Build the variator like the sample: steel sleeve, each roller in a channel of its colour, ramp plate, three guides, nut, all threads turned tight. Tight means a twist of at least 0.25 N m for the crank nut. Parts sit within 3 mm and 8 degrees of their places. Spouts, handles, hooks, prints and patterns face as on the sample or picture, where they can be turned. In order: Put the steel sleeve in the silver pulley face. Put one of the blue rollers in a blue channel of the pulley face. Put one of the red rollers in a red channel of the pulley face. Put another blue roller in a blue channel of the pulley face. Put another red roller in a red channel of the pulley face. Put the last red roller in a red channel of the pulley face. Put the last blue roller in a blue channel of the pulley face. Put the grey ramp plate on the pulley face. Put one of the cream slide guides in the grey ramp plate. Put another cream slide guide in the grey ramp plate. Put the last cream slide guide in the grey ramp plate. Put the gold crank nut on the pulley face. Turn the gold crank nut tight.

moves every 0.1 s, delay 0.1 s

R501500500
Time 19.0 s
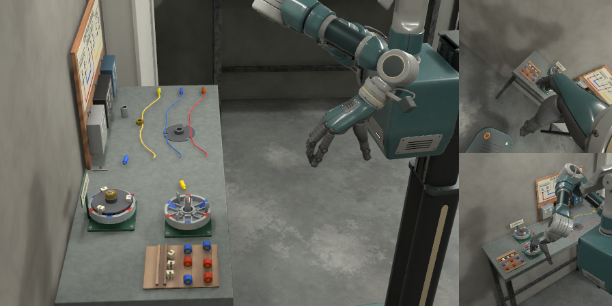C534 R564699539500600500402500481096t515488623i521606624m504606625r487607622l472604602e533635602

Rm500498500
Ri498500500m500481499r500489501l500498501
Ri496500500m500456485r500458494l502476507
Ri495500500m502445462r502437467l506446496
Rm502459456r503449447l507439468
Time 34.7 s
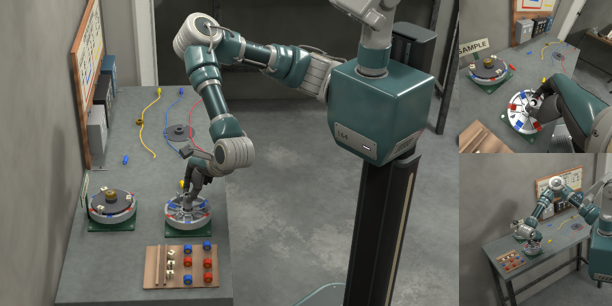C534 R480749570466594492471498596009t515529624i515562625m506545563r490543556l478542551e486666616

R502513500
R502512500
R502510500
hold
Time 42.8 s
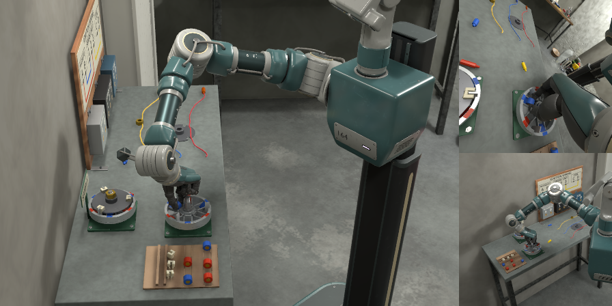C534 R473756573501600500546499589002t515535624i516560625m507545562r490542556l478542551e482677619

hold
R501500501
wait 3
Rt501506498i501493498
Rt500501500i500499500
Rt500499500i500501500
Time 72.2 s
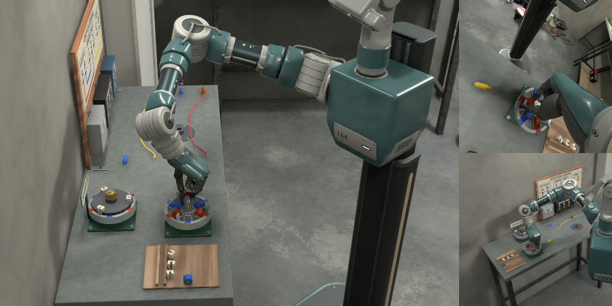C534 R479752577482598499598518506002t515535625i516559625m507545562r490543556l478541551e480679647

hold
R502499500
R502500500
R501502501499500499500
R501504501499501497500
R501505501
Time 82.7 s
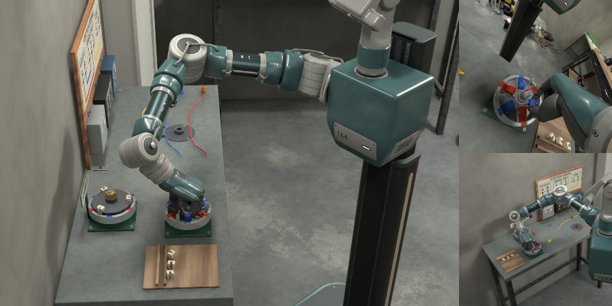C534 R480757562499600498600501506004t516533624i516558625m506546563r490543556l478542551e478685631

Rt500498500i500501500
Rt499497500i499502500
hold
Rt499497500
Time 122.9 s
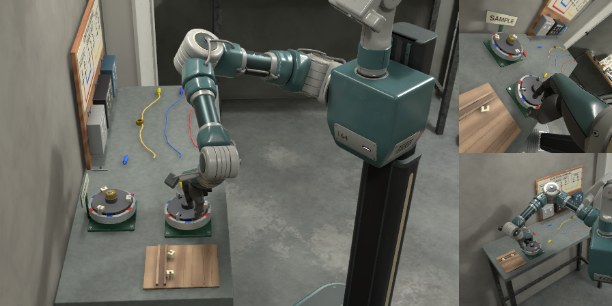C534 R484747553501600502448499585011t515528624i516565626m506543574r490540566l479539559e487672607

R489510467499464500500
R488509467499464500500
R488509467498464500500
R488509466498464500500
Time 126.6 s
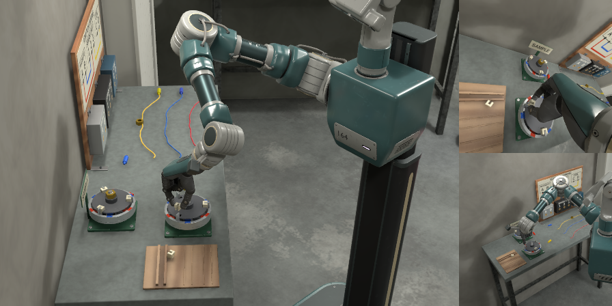C534 R475746560497600494410500544004t515532624i516558625m506544564r490542556l478541551e484669626

R501502501
hold
hold
R502502501499501501500
R502504501498501502500
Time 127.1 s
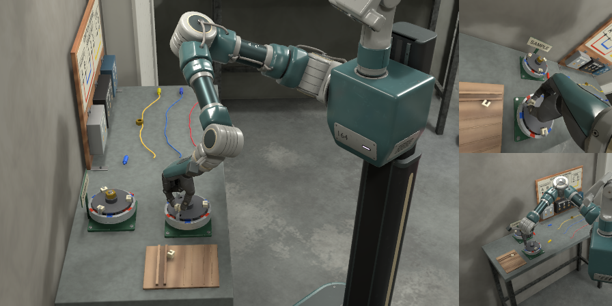C534 R475748561497600494410500545004t515532624i516558625m506545562r490542556l478542551e483669626

R502505501498500502500
R501505501497499502500
R500505502493491503500
R500505503490483504500
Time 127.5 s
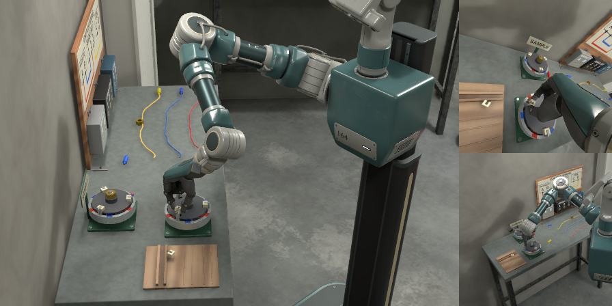C534 R475750561494599489410499543004t515532624i516558625m506545562r490542556l478542551e482671630

R501503503493487503500e498502523
R501503501498497501500
R502502499500509500500
R503501498501517500500
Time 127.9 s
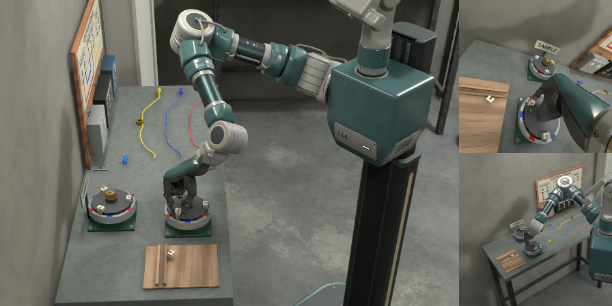C534 R475752562493598480405499530004t516532624i516558625m506545562r490542556l478542551e482671635

R502497497505513498500
R501495497509505496500
R500496498507500497500
hold
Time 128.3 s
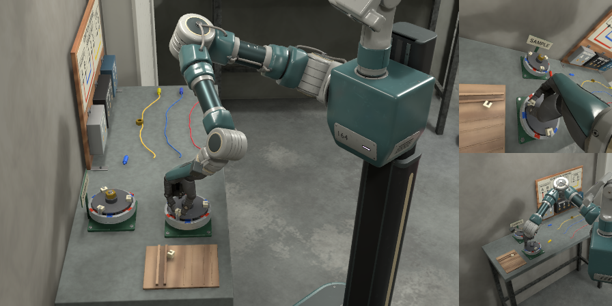C534 R475751561493599488411499546004t515532624i516558625m506545562r490542556l478542551e483671627

R501499500501500500500
hold
hold
R500500501496500496500
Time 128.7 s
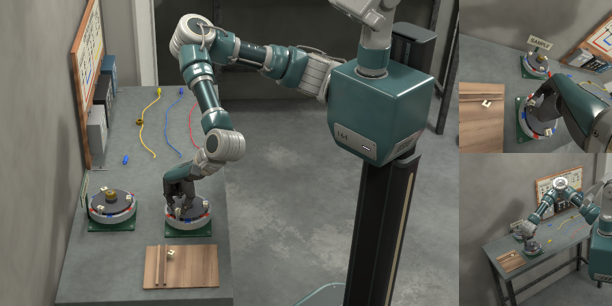C534 R474751561494599491411499545004t515532624i516558625m506545562r490542556l478542551e483670626

R498500502493500493500
R499502502494500495500
R501504500499500499500
R502505498507501501500
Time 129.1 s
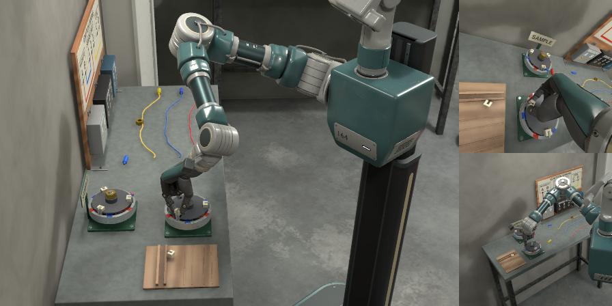C534 R474752561501599484411508545004t515532624i516558625m506545562r490542556l478542551e482672631

R502505496513501502500
R502503497510500501500
R502501499
hold
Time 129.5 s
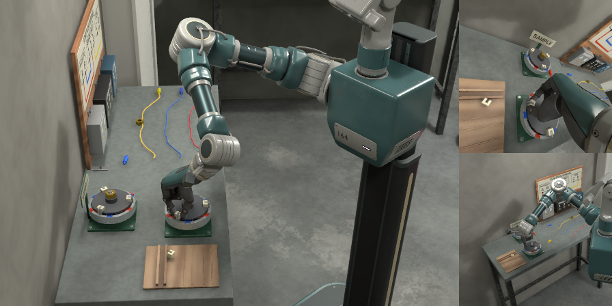C534 R474753560500600497411501546004t515532624i516558625m506545562r490542556l478542551e483672624

hold
hold
hold
hold
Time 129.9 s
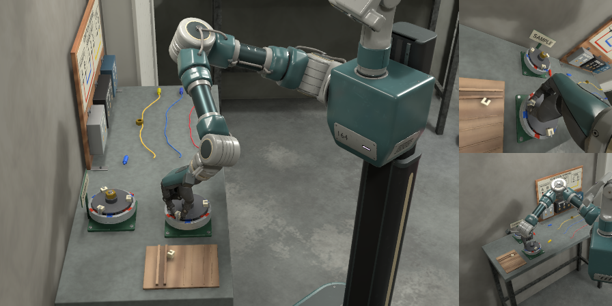C534 R474753561500600497411501546004t515532624i516558625m506545562r490542556l478542551e483672624

hold
Rt501512497i501491497r499501500
Rt501505499i501496499r500501500
Rt500499500i500501500r500499500
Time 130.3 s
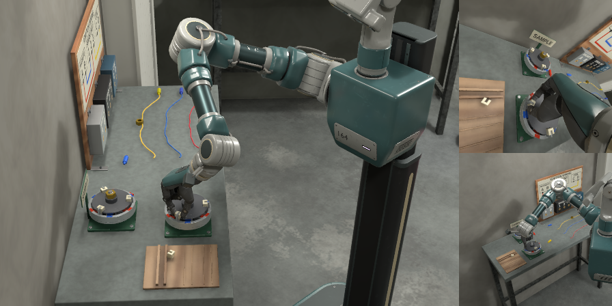C534 R474753560500600497411501546005t515532624i516558625m506545562r490543556l478542551e483672624

R501499500i500501500r500499500
Rt500498500i500502500
Rt500498500i499502500
Rt500496500i499504500
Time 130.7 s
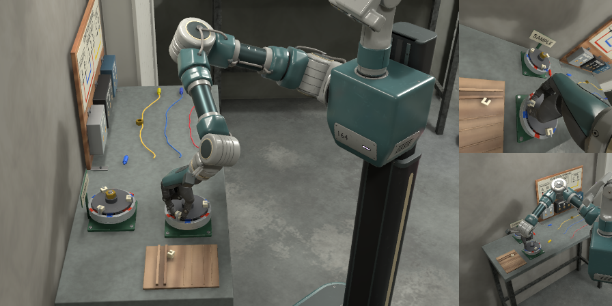C534 R474753560500600497411501546008t515529625i516559625m506545562r490542556l478542551e483672624

Ri499505500
R502500500t500499500
Rt500501500i500504500
hold
R501495500
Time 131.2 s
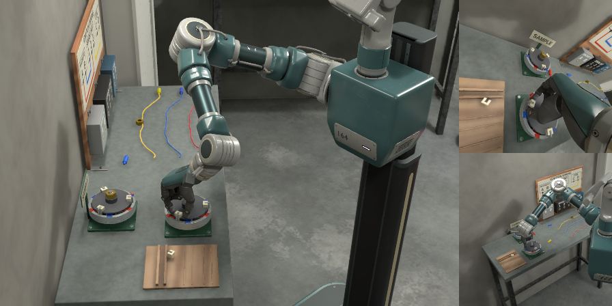C534 R474753560500600497411501546013t515527625i515563625m506545562r490542556l478542551e483672624

R501489500
R500487493500492501500t500501500m500499504r500500502l500499501
R500490485501482500500m500498507r500499506l501498505e502493501
R499496481501474500500r500499505l500498504e501496504
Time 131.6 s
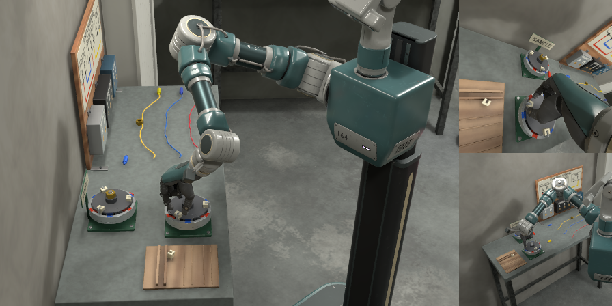C534 R474750559499600497409501542012t515527625i515566625m506545563r490542556l478542551e483670625

R498502482500468500500m500500503l501498504e498502511
R498506484500466500500m500500502r500500502l501498503e496506515
R499507484500465501500m500500502r500500502l501499503e496506514
R499507483500465501500m500500502r500500502
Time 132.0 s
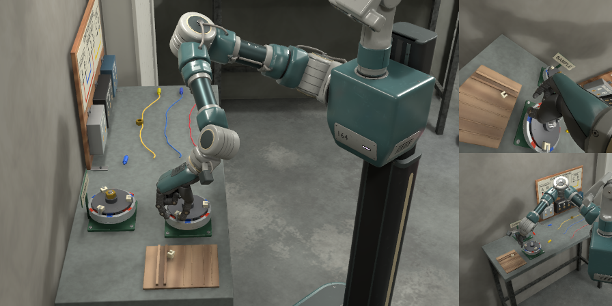C534 R473750552501600498400501499011t515528625i515566625m507543569r490541562l479539556e483670628

R499507482500465500500m500500502r500500502
R499507483500465500500m500500502r500500502l500500501
R499506483500465500500m500500502r500500502
R499506484500467501500m500500502l500501501e495518511
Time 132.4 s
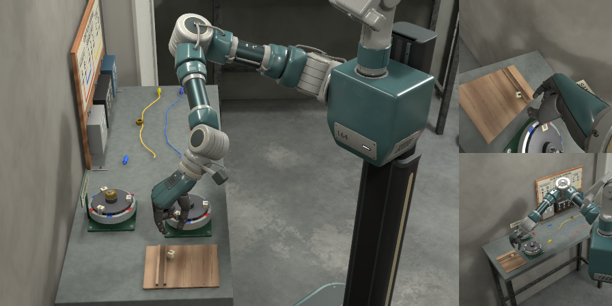C534 R472753544501600500414501449011t515528625i515566625m507543572r490541564l479538558e481673633

R498506484499471501500m500501502
R499506487499480500500
R500503489500490500500
R502502494500496500500
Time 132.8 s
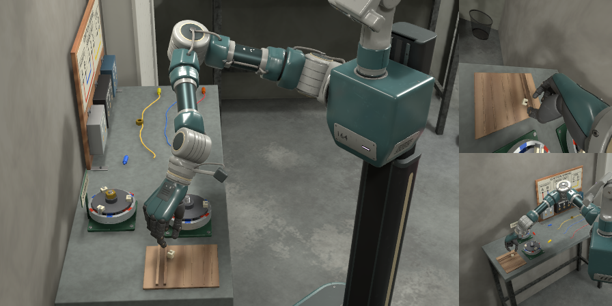C534 R471756538500600500442500419011t515528625i515566625m507543574r490541566l479539559e480678635

hold
hold
hold
R502505500496495506500
